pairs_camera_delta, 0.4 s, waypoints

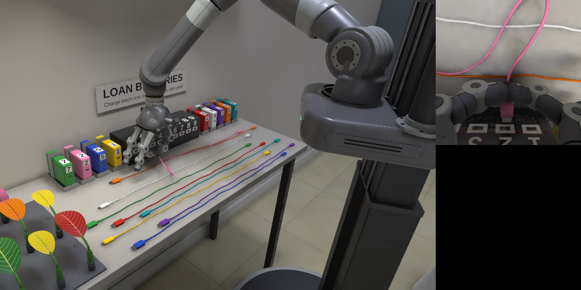R -211 31 1130, -6 92 39, -63 27 -73, 0, tips 0 -11 159, 30 100 174, 0 7 161, -30 100 174. Base. Camera 608, 8 -89 -46

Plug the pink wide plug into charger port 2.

position x=-8 y=-4 z=+7 thumb thumb_x=+0 thumb_y=+23 thumb_z=-18 index index_x=+0 index_y=-4 index_z=+2 middle middle_x=+0 middle_y=-35 middle_z=-31 ring ring_x=+0 ring_y=-4 ring_z=+2 | base forward=+0 left=+0 turn_left=+0.0
